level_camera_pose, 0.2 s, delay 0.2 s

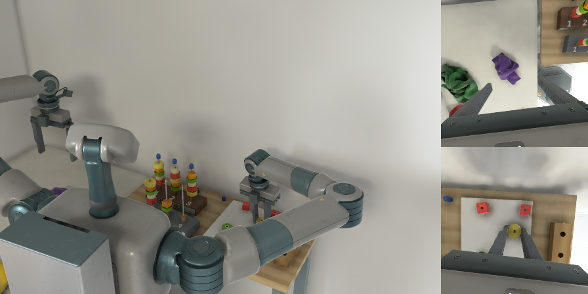R 150 1061 1382, 10 98 15, 84 0 -55, 35. L -556 860 1491, 0 100 0, 92 0 -40, 128. Base. Camera 1090, 0 49 87, 100 -1 0
R537765596510598515584500445035 L361715623500600500592500460128 B500500500

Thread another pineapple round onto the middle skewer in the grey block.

R532755596509598515585500448033
